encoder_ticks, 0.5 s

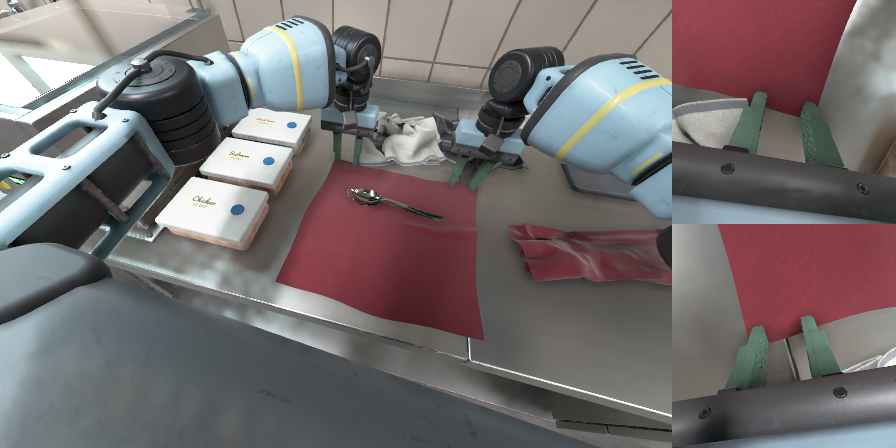R joints 116 13 -86 51 89 -95 37, 643 -129 16, -8 1 -100, -1 100 2, 33. L joints 119 13 -93 51 -85 92 -142, 642 135 15, -9 0 -100, -1 100 0, 33. Torso joints 381. Base. Head 17 54. Camera 193 22 393, 56 17 -81, 30 -95 0
3370,2197,1075,2632,3061,973,2474,33,3403,2197,993,2624,1084,3098,432,33,381,0,0,2048,2245,2667

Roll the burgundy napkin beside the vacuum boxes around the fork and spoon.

3365,2195,1074,2627,3058,977,2471,30,3398,2193,993,2613,1085,3097,425,29,381,0,0,2048,2245,2667
